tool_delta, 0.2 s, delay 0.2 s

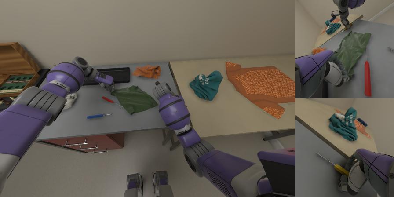R 166 546 321, 0 100 0, 98 0 17, 8, tips 18 30 107, 18 61 108, 6 44 63, -10 43 55. L -246 510 422, 0 100 0, -99 0 -12, 0, tips 16 -41 123, 18 -54 124, 7 -45 63, -10 -43 56. Base. Head -5 55. Camera 1342, 0 82 57, 100 0 0

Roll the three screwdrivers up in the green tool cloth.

R500500500500500500509t499495500i499508500m500499510r500498507 L500500500t502477490i503522489m500500500r500500500
